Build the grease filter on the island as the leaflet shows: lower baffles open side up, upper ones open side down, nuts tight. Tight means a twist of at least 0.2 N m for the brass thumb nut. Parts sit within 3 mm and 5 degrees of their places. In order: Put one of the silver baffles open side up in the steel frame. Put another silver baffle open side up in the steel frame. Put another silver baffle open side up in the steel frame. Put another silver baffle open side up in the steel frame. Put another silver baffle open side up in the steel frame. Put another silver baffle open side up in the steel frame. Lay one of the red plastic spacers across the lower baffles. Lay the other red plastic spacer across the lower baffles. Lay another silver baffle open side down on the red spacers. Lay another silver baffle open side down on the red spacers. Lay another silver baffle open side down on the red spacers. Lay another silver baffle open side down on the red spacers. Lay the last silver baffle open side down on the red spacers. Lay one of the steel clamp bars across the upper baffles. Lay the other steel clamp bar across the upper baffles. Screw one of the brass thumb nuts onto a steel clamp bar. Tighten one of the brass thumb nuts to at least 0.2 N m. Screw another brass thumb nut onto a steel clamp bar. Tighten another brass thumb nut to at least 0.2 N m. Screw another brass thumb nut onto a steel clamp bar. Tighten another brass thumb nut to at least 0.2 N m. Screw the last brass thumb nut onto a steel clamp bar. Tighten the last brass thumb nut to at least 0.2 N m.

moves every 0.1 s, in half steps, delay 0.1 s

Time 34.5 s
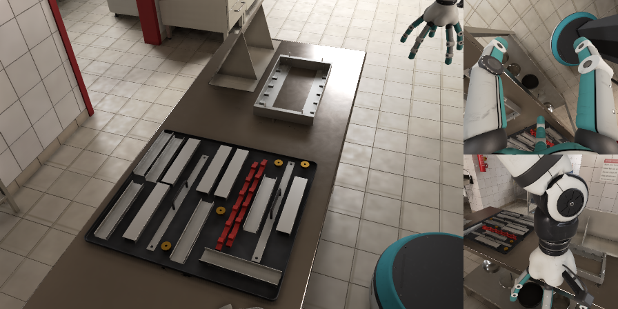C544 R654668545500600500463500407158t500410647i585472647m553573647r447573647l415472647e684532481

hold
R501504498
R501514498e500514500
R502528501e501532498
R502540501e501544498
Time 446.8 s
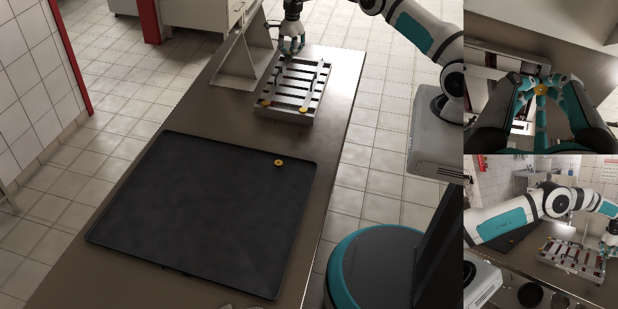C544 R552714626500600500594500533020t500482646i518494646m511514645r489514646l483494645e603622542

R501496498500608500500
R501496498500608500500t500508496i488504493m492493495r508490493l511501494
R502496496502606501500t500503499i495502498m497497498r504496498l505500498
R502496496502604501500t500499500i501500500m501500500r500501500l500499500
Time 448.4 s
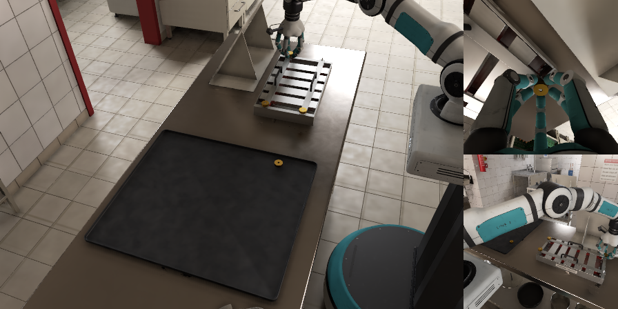C544 R551714626500600500542500591030t500477646i522493646m514518646r487518646l478493646e603623542

R502496496500394500500t500499500m500501500
R501496498500394500500
R501498498500394500500
R502498496500394500500
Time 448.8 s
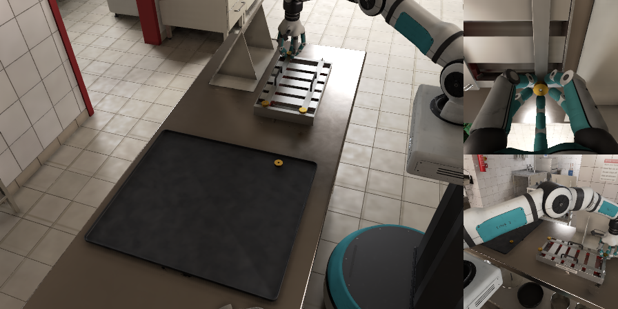C544 R551714626500600500455500589032t500476647i523493647m514519646r486519646l478493647e603623542

R502496496500394500500
R501496498500394500500
R501498498500394500500
R502498496500394500500
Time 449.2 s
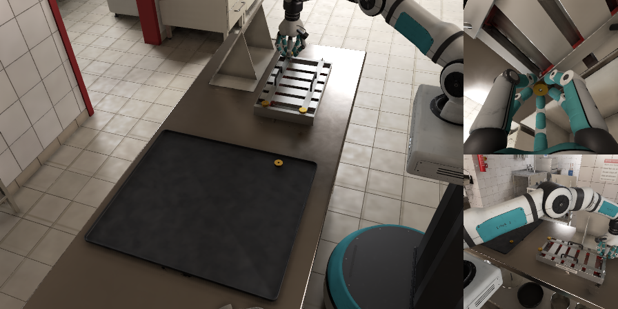C544 R551714626500600500405500531032t500476647i523493647m514520646r486519646l478493647e603623542

R502498496500394500500
R501496498500392500500
R501498498500392500500
R502498496502394501500
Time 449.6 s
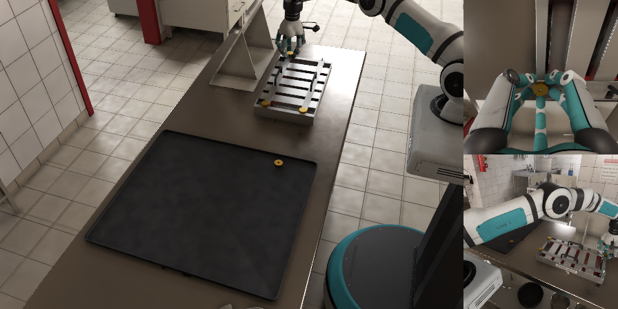C544 R551714626500600500412500453032t500476647i523493647m514520646r486519646l478493647e603623542

R502498496502394501500
R501496498500394500500
R501498498500394500500
R502498496500394500500t500503500i496501500m499498500r502498500l503501500
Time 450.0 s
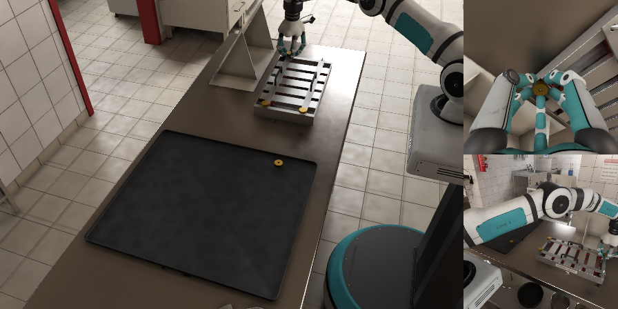C544 R551715626500600500471500404032t500476647i523493647m514520646r486519646l478493647e603623542

R502496496502394501500t500505500i495502500m498496500r503496500l505501500
R501496498502410501500t500505500i494502500
R501496498500450500500t500505500i495501500m497496500r503496500l505502500
Rt500500499i499500499m497496500r500499500
